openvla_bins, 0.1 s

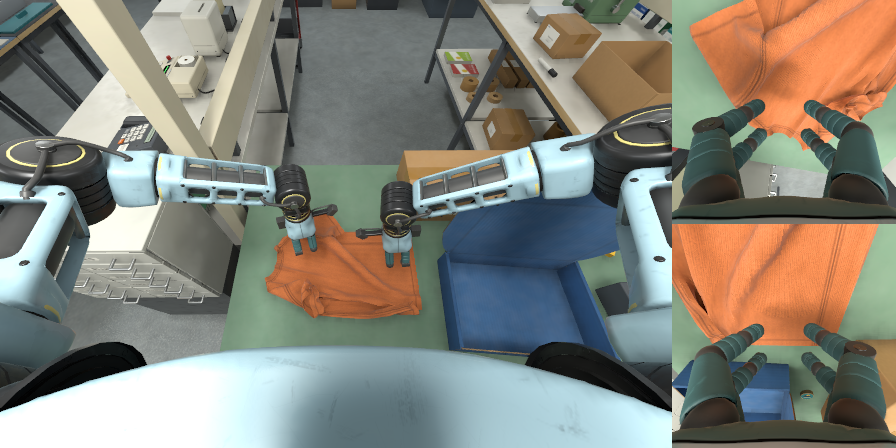R 156 72 652, 17 49 85, 0 -87 50, 40, tips 18 -28 131, 19 28 131, -19 28 131, -19 -28 131. L -86 42 658, 0 50 87, 26 84 -48, 39, tips 18 28 131, 19 -27 131, -19 -28 131, -19 28 131. Base. Head 0 60. Camera 698, 0 -50 -87

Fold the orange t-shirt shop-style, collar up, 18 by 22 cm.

128 124 133 128 128 128 93 128 128 128 128 128 128 128 128 128 128 128 128 131 121 134 129 125 124 91 128 128 128 128 128 128 128 128 128 128 128 128 128 128 128 128 128
